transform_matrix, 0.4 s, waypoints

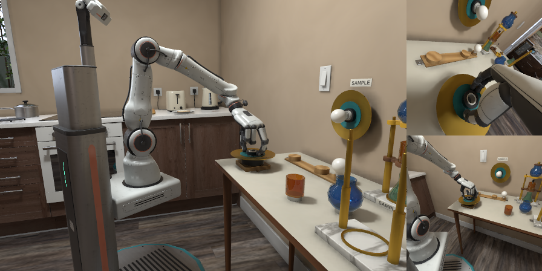R 475 -264 82, -1 -1 -100, -3 -100 1, 65, tips 21 24 177, 34 110 178, 9 110 178, -14 57 94, -30 56 84. Base. Camera -427 -929 366, 66 73 -19, 74 -68 -3
matrix: 0.999 -0.031 -0.011 0.475 -0.031 -0.999 -0.006 -0.264 -0.011 0.006 -1.000 0.082; gripper: 0.065; thumb: 0.021 0.024 0.177; index: 0.034 0.110 0.178; middle: 0.009 0.110 0.178; ring: -0.014 0.057 0.094; little: -0.030 0.056 0.084
base: 0.000 0.000 0.000

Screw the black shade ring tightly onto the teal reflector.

matrix: 0.847 0.531 0.004 0.475 0.531 -0.847 -0.010 -0.262 -0.002 0.010 -1.000 0.082; gripper: 0.066; thumb: 0.021 0.023 0.176; index: 0.034 0.109 0.178; middle: 0.009 0.109 0.178; ring: -0.014 0.058 0.093
base: 0.000 0.000 0.001
